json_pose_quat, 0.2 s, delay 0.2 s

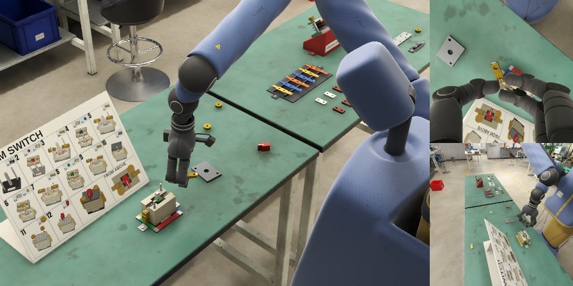R 584 127 120, 8 1 -100, -57 82 -4, 2, tips 0 -14 159, 15 14 161, -15 6 158. Base. Camera -404 939 1236, 57 -54 -62, -69 -72 0
{"arm": {"position": [0.584, 0.127, 0.120], "rotation": [0.038, -0.297, 0.954, -0.009], "gripper": 0.002, "thumb": [0.000, -0.014, 0.159], "index": [0.015, 0.014, 0.161], "middle": [-0.015, 0.006, 0.158]}, "base": [0.000, 0.000, 0.000]}

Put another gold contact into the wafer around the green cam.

{"arm": {"position": [0.598, 0.233, 0.118], "rotation": [0.062, -0.528, 0.846, -0.032], "gripper": 0.000, "thumb": [0.000, -0.007, 0.155], "index": [0.015, 0.007, 0.157], "middle": [-0.015, 0.004, 0.157]}}
